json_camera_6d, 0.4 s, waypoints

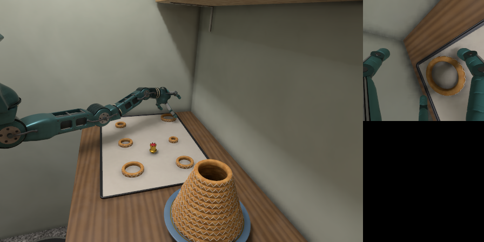R -61 -85 1340, 44 50 75, -59 79 -18, 138, tips 0 -77 153, 67 39 153, -67 39 152. Base. Camera 583, 7 -90 -43
{"arm": {"position": [-0.061, -0.085, 1.340], "rotation": [0.679, 0.362, -0.638, -0.590, 0.787, -0.181], "gripper": 0.138, "thumb": [0.000, -0.077, 0.153], "index": [0.067, 0.039, 0.153], "middle": [-0.067, 0.039, 0.152]}, "base": [0.000, 0.000, 0.000]}

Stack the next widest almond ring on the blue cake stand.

{"arm": {"position": [-0.061, -0.081, 1.341], "rotation": [0.679, 0.362, -0.638, -0.590, 0.787, -0.181], "gripper": 0.138, "thumb": [0.000, -0.077, 0.153], "index": [0.066, 0.039, 0.152], "middle": [-0.066, 0.039, 0.152]}, "base": [0.000, 0.000, 0.000]}
